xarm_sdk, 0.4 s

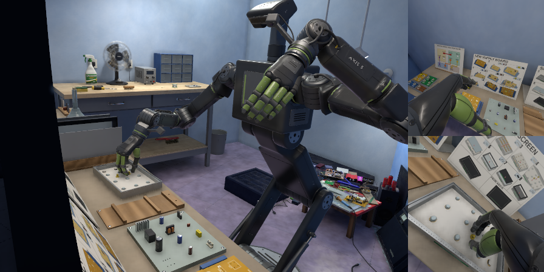R 510 -240 25, 0 1 -100, 98 18 0, 16, tips 15 32 124, 24 63 125, 6 63 125, -10 41 65, -21 39 59. L 438 329 388, 35 -42 -84, -76 -65 1, 96, tips 15 12 123, 21 -106 124, 4 -106 125, -13 -107 122, -28 -104 102. Base. Camera 919 828 513, -55 -78 -29, -82 56 5
right.set_servo_cartesian([509.9, -239.6, 25.4, 179.8, -0.3, 100.2])
right.set_gripper_position(142)
right.move_thumb(15.0, 32.4, 123.9)
right.move_index(24.4, 63.2, 125.0)
right.move_middle(5.9, 63.5, 125.2)
right.move_ring(-9.7, 40.9, 64.9)
right.move_little(-21.4, 39.3, 59.1)
left.set_servo_cartesian([437.9, 328.8, 387.6, 179.5, -33.4, -49.0])
left.set_gripper_position(850)
left.move_thumb(15.0, 12.0, 123.1)
left.move_index(21.1, -105.7, 124.2)
left.move_middle(4.0, -106.2, 125.3)
left.move_ring(-12.5, -106.9, 121.5)
left.move_little(-28.1, -104.4, 102.2)
base.move(0.0, 0.0, 0.0)

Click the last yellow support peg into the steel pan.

right.set_servo_cartesian([510.1, -240.1, 35.1, 179.9, -0.2, 100.2])
right.set_gripper_position(170)
right.move_thumb(14.6, 30.0, 124.7)
right.move_index(24.0, 63.1, 125.3)
right.move_middle(5.9, 63.2, 125.9)
right.move_ring(-9.6, 40.7, 65.0)
right.move_little(-21.1, 39.0, 59.7)
left.set_servo_cartesian([437.9, 328.7, 387.7, 179.6, -33.4, -49.0])
